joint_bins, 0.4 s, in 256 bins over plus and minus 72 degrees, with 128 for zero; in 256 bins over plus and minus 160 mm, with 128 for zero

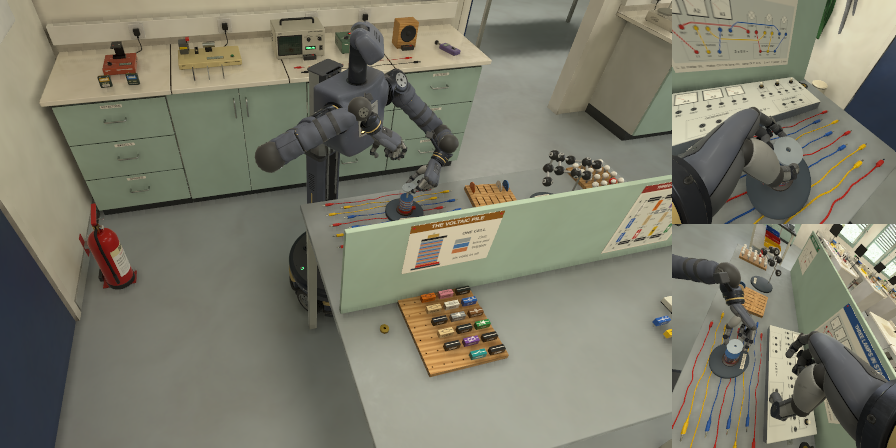R joints 133 76 -93 132 -67 76 -150, 358 -210 349, -6 9 -99, 84 54 0, 40, tips 15 9 116, 15 85 117, 7 43 74, -10 40 66, -22 39 60. L joints 40 26 -46 115 78 -69 32, 385 -55 141, -51 -48 -71, -68 73 0, 29, tips 15 -17 124, 15 -76 125, 6 -45 65, -10 -42 58, -22 -41 53. Torso joints 712. Base. Camera 1008 -1283 1238, -45 56 -70, 76 65 3

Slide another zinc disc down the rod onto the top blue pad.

128 128 128 128 128 128 128 107 128 128 128 128 128 128 128 128 128 128 128 128 128 128 128 131 130 132 120 136 125 120 37 128 128 128 128 128 128 128 128 128 128 128 128 128 128 128 128 128 128 128
